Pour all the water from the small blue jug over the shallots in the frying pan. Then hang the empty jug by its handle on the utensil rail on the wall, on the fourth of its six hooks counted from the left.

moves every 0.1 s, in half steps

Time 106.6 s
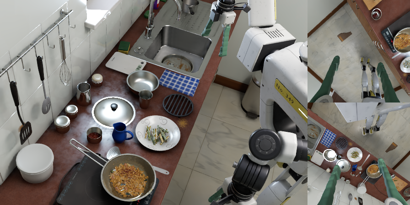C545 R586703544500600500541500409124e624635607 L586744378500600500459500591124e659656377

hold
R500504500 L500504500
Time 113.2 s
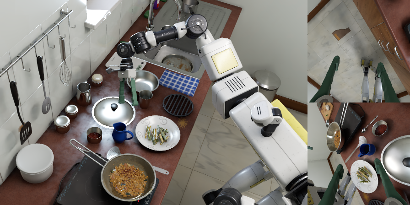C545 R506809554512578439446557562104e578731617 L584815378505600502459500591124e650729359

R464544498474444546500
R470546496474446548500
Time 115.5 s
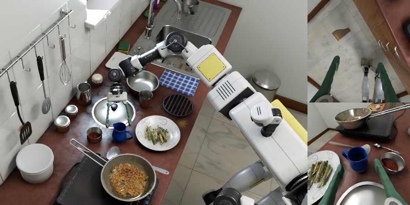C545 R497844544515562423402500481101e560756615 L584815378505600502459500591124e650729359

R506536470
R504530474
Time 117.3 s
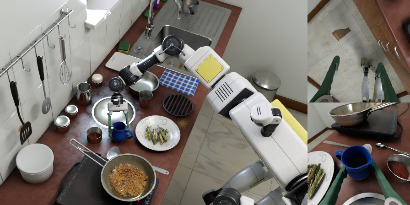C545 R499850537514562423402500481072e557759612 L584815378505600502459500591124e650729359

R500440500
R502424500
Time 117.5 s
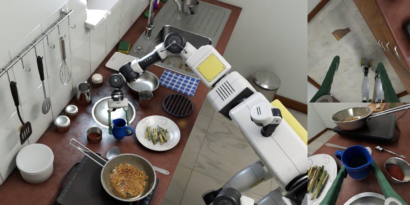C545 R499843537514562423402499482072e558755613 L584815378505600502459500591124e650729359

R502432500
R500454500
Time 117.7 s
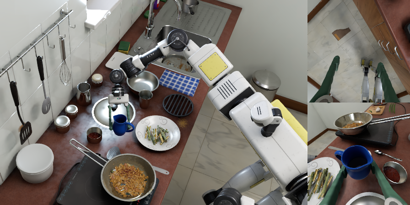C545 R499836537514562423402499481072e561751614 L584815377505600502459500591124e650729359

R498478500
R500492500
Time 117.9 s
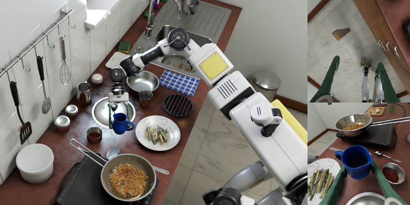C545 R499835537514562423402500481072e561750614 L584815377505600502459500591124e650729359

hold
hold
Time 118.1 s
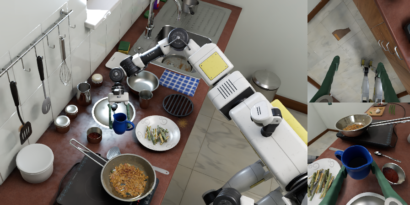C545 R499835537514562423402500481072e562750614 L584815378505600502459500591124e650729359

R502494496
R506488488498500498500
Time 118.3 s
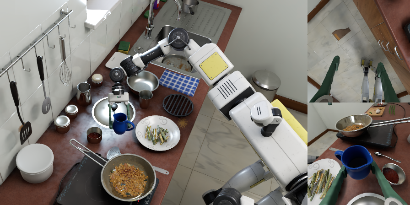C545 R499834536514562423402500481072e562750614 L584815378505600502459500591124e650729359

R510478476498502496500
R516470466498504494500
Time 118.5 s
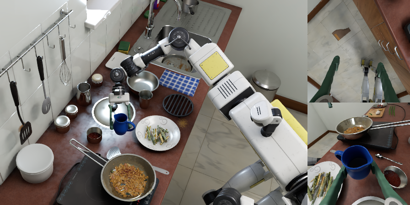C545 R500832533515561422402502482072e562749614 L584815378505600502459500591124e650729359

R522458456498504492500
R525450446498504490500
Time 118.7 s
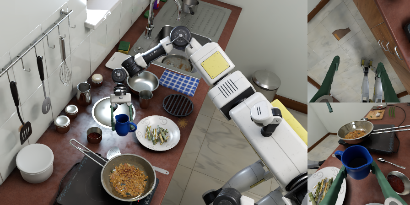C545 R502828529515560421401504484072e563747614 L584815378505600502459500591124e650729359

R527444436496506488500
R531446428496508488500
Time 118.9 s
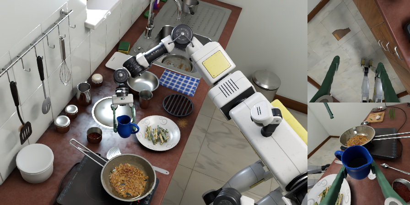C545 R506821520516558420401509487072e564745614 L584815377505600502459500591124e650729359

R535452424496506488500
R535462420494506486500
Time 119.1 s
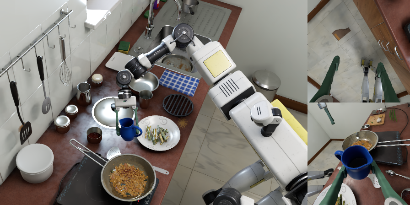C545 R510816511517556419402513489072e564743613 L584815378505600502459500591124e650729359

R535472418494508486500
R537482416494510486500
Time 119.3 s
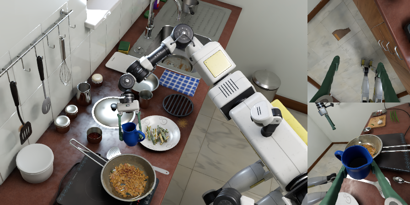C545 R514814502517554417402519492072e563743611 L584815377505600502459500591124e650729359

R539490412494510484500
R539496410494508484500
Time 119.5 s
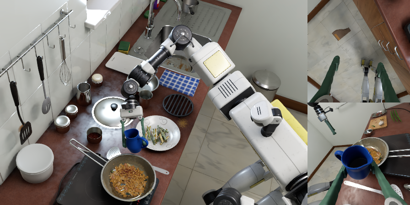C545 R518813492518551416403525495072e561743609 L584815378505600502459500591124e650729359

R539500410494508484500
R539502410494508484500
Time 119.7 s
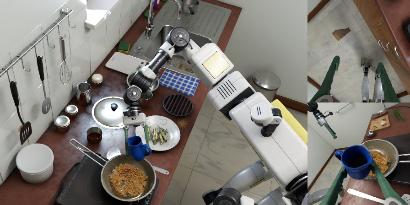C545 R522813482518548414405530497072e558744605 L584815377505600502459500591124e650729359

R539502410494510484500
R539502412494510484500
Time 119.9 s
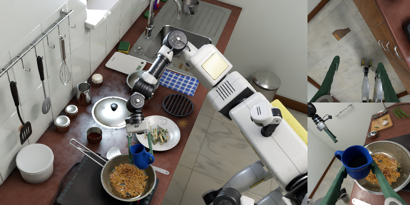C545 R527814472518546413407536500072e555745600 L584815377505600502459500591124e650729359

R535502420494510482500
R531500428494510480500
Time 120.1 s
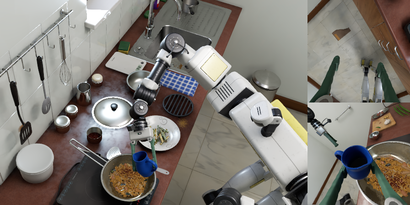C545 R531814463518543411410543502072e552746595 L584815377505600502459500591124e650729359

R525498440494510476500
R522496454494512472500
